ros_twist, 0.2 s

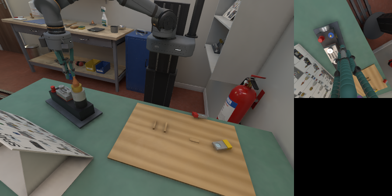R 497 -392 154, 0 0 -100, -100 -10 0, 17. Base. Camera 1008 124 507, -78 -16 -60, -26 96 8

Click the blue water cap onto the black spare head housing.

twist: {linear: {x: 0.028, y: -0.189, z: -0.051}, angular: {x: 0.05, y: 0.00, z: 0.05}}
gripper: {position: 0.011}
cmd_vel: {linear: {x: 0.000, y: 0.000}, angular: {z: 0.00}}
